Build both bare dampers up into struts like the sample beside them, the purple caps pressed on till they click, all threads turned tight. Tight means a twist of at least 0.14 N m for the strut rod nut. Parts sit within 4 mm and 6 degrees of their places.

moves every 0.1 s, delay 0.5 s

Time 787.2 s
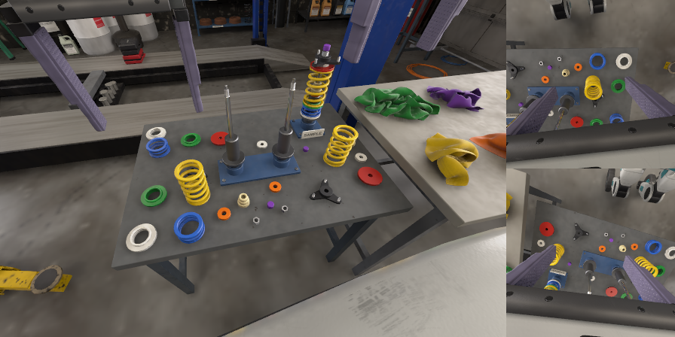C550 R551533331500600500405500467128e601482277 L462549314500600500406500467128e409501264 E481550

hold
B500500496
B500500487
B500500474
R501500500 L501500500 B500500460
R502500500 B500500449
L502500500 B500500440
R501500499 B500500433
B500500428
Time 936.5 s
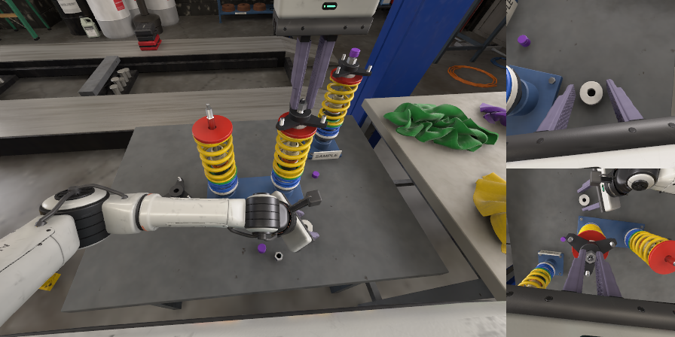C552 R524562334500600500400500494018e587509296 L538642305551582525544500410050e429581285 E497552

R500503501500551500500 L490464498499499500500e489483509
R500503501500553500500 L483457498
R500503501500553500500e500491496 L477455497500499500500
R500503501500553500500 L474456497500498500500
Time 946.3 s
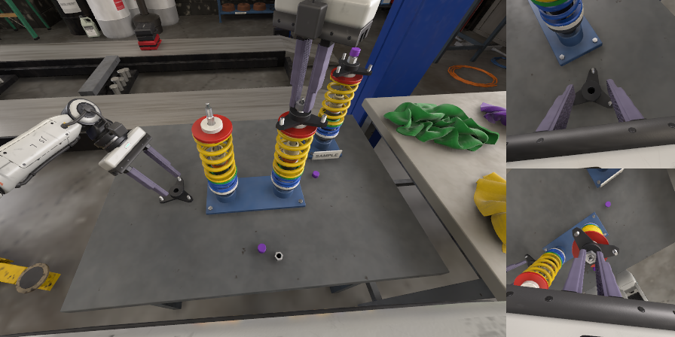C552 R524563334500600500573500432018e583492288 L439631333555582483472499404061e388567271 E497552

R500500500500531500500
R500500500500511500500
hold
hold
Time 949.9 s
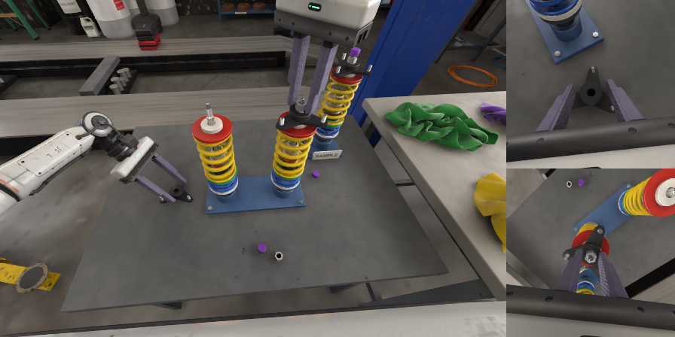C552 R524563334500600500419500558030e587508295 L442639332555582484472500404061e390571271 E497552

L500501500
hold
hold
hold
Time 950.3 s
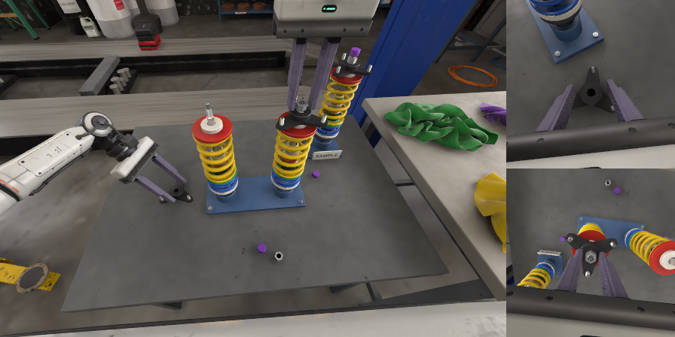C552 R524563334500600500401500488030e587511297 L442639332555582484472500404061e390571271 E497552

R500500500500500500479 L500500500500500500473
hold
hold
hold
hold
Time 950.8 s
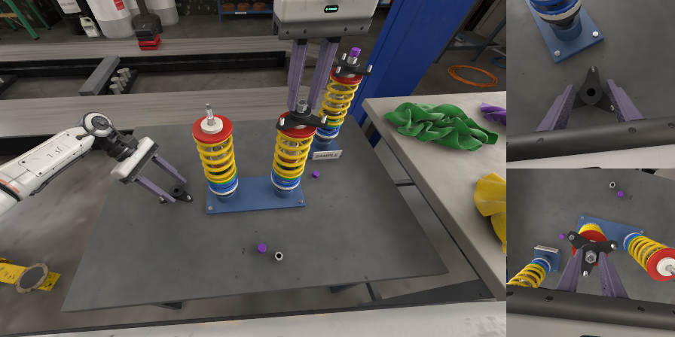C552 R524563334500600500401500484030e587511297 L442639332555582484472500404061e390571271 E497552

hold
hold
hold
R500500500500512500500 L500493500
R500500500500533500500 L500480500501499500490
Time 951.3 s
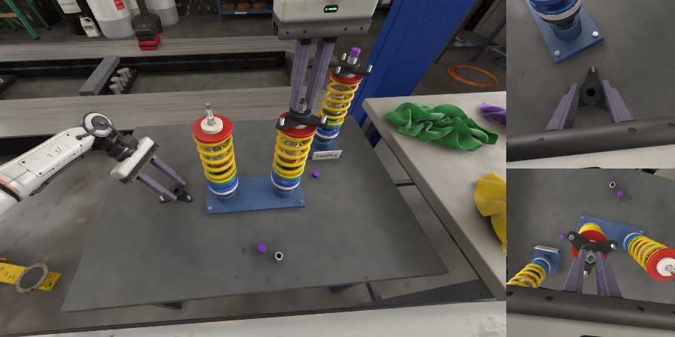C552 R524563334500600500401500484018e587511297 L442639332555582484472500404041e390571271 E497552

R500500500500548500500 L501464501
R500500500500553500500 L501452501500500499500
R500500500500553500500 L502446501
R500500500500553500500e499491497 L503445500
R500500500500554500500 L503445500
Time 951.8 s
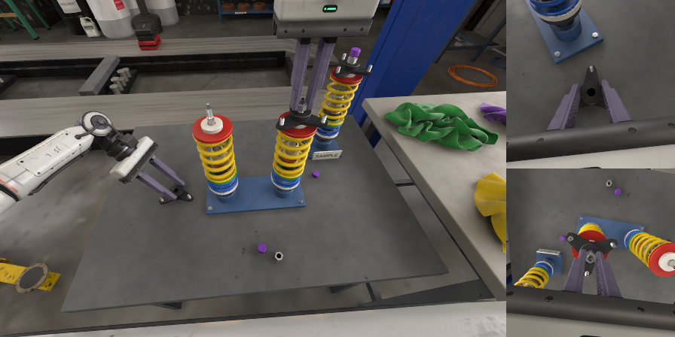C552 R524563334500600500400500498018e587511296 L442638332555582484473499404041e390571270 E497552

R500500500500554500500 L504445500500499500500
R500500500500553500500e498491496 L505445500
R500500500500553500500 L506446499
R500500500500553500500 L507446499
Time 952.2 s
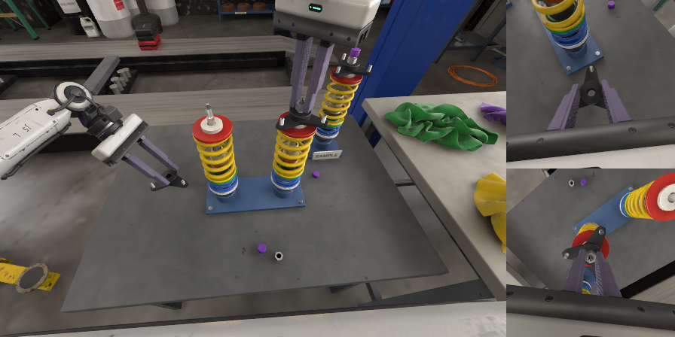C552 R524563334500600500428500569018e587509296 L442617332555582485473500404041e386564270 E497552

R500500500500553500500e498490496 L508446498500499499500
R500500500500554501500 L509446498
R500500501500554500500 L511446497e506474510
R500500501500553500500 L515448497500499500500e506469509
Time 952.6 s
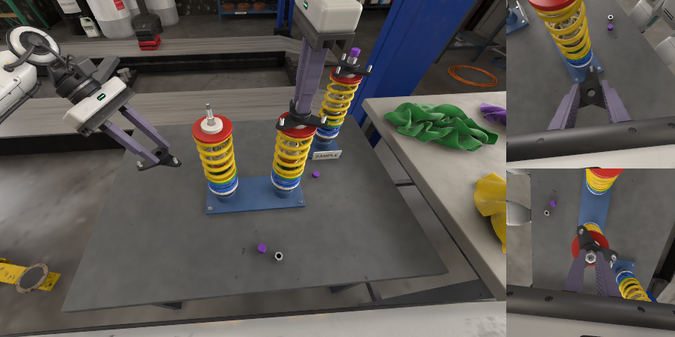C552 R524563334500600500500500600018e586505294 L444593332555582485474500403041e384556272 E497552

R500500501500553500500 L521451497e510469510
R500500501500553500500 L530458497500499500500e515475513
R500500501501554500500 L540468498e519483514
R500500501501554500500 L547482500500499499500
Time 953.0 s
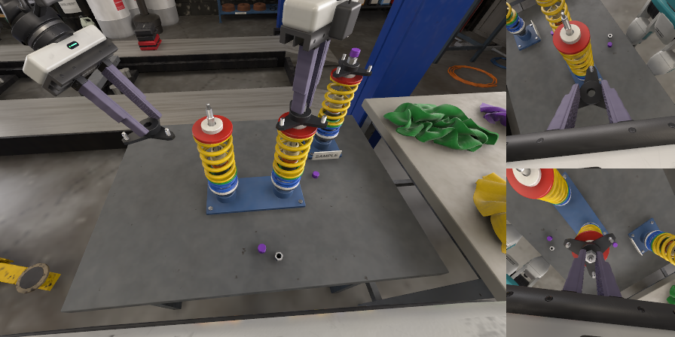C552 R524563334500600500573500569018e586501292 L448570331556582486475500403041e386547276 E497552

R500500501500553500500e494487493 L550495501
R500500501500553500500 L543505501
R500500501500553500500 L530511501
R500500501500553499500 L516511501
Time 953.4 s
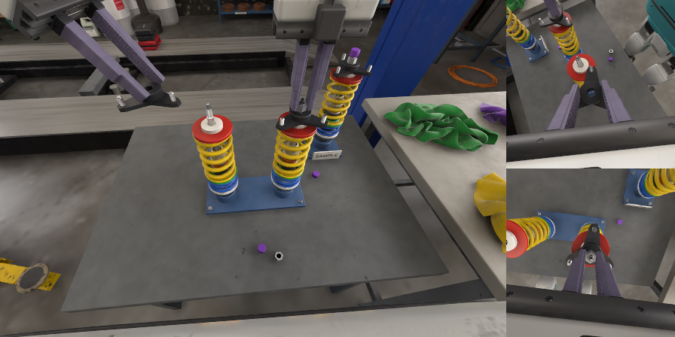C552 R524563334500600499600500496018e584497291 L459550330555582487476500403041e390534281 E497552

R500500501500553499500
R500500500500554500500 L500501500
R500500500500554500500e490485491
R500500500500541499500
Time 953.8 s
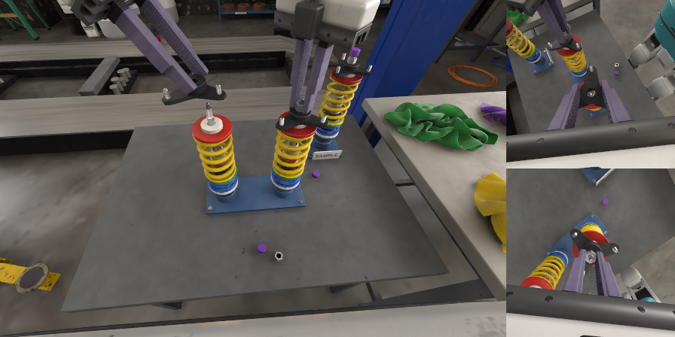C552 R523563334500600500566500425018e582492288 L478549330556582487477500403041e400531288 E497552

R500500500500520499500
R500500500500505500500
hold
hold
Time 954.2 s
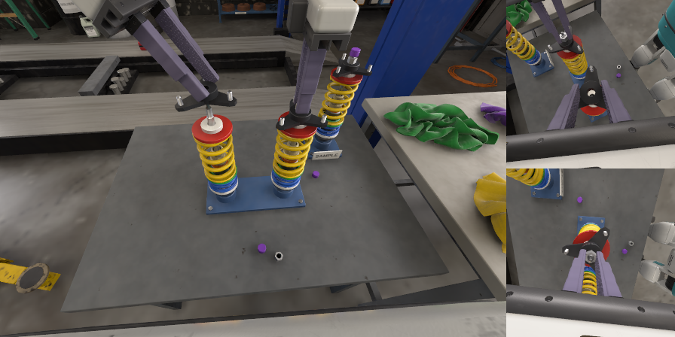C552 R523563334500600500491500400018e579487285 L481551330556582487477500403041e401533289 E497552

R500500500500499500512 L500501500500503500500
L500504500500506500500
L500509500500506500500
R500500500500497500500 L500513500
R500500500500478500500 L500516500
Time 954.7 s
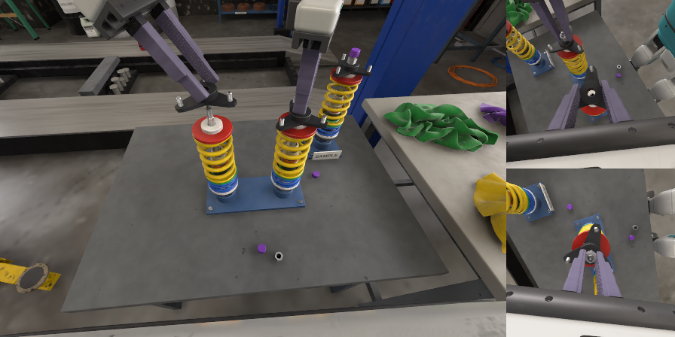C552 R523564334500600500464500407018e577484283 L481552330556582487477500403041e401533289 E497552

R500500500500458500500 L500516500
R501500500500449500500 L500515500
R501500500500447500500 L499515500
R500500499500446500500 L499514500
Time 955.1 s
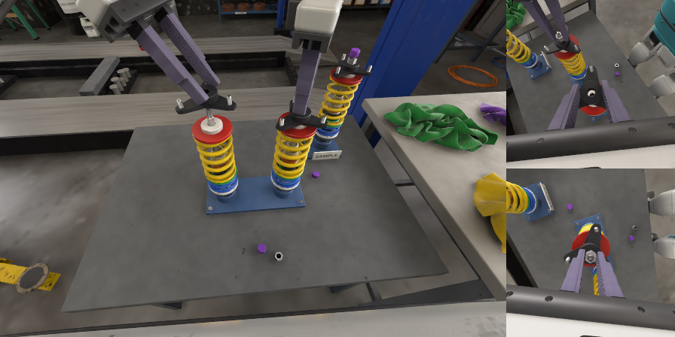C552 R523564334500600500465500406030e577484283 L481554330555582483471500404041e402534289 E497552

R500500499500446500500 L500512500
R500500500500447500500e505510505 L500506500
R500500500500447500500
R500500500500447500500
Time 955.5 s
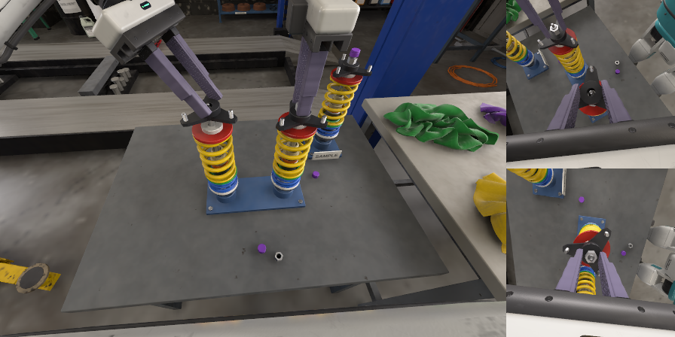C552 R524564334500600500516500401030e580488285 L481561330555582483470500405041e401538289 E497552

R500500500500447500500
R500500500500447500500
R500500500500447500500e503508504
R500500499500446500500
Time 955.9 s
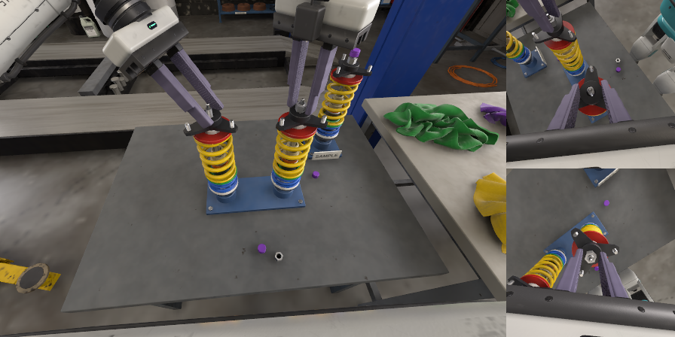C552 R524564334500600500583500444030e583493288 L481566330555582483470500404041e400541288 E497552

R500500500500446500500
R500501500500447500500
R500500500500447500500e502508503
R500500500500447500500
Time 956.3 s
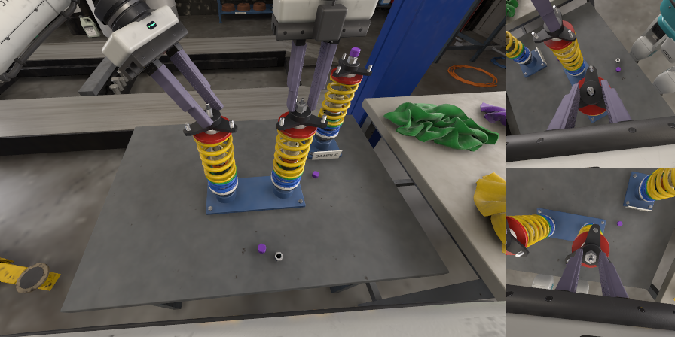C552 R524563334500600500598500520030e585498291 L481566330555582483470500404041e400541288 E497552

R500500500499447500500
R500500500499447500500
R500500500500447500500e501506503
R500500500500446500500
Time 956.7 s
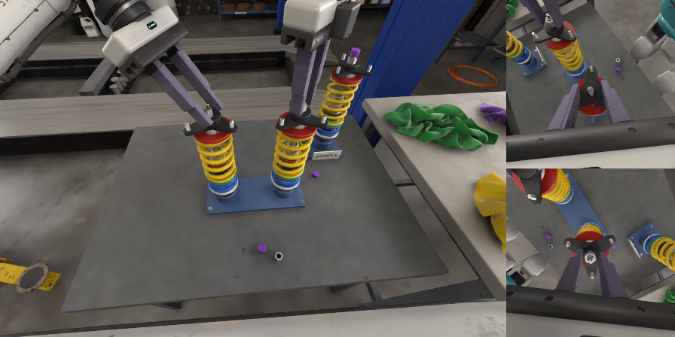C552 R524564334500600500553500585030e586503293 L481566330555582483470500404041e400541288 E497552

R500500499500446500500
R500500499500447500500 L500500500
R500500500500447500500
R500500500500447500500e499504502
